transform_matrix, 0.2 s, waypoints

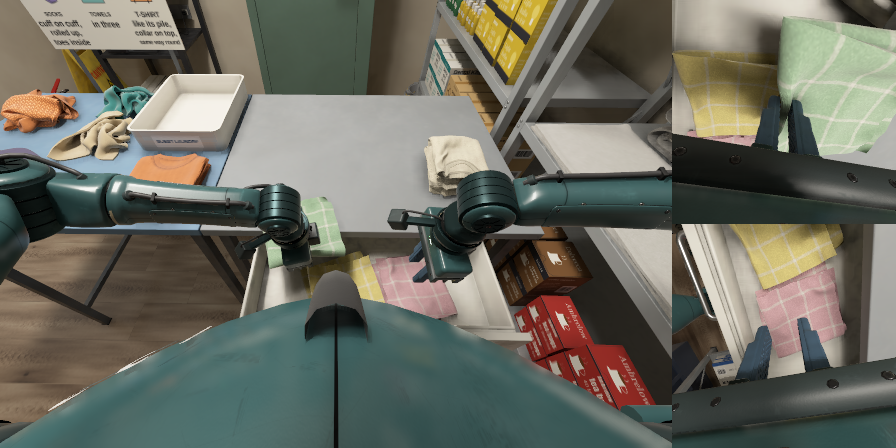R 348 -153 891, 10 14 -98, 99 3 11, 30. L 412 70 836, 23 -6 -97, 96 20 22, 11. Base. Head 0 53. Camera 104 0 1346, 61 0 -79, 0 -100 0
right matrix: -0.047 0.994 0.100 0.348 0.990 0.033 0.141 -0.153 0.136 0.106 -0.985 0.891; gripper: 0.030
left matrix: -0.179 0.956 0.233 0.412 0.978 0.198 -0.063 0.070 -0.106 0.216 -0.970 0.836; gripper: 0.011
base: 0.000 0.000 0.000
head: 0.000 0.919

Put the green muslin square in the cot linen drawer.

right matrix: -0.047 0.994 0.101 0.348 0.990 0.033 0.141 -0.153 0.136 0.106 -0.985 0.891
left matrix: -0.169 0.956 0.241 0.394 0.981 0.188 -0.057 0.068 -0.099 0.226 -0.969 0.828; gripper: 0.006
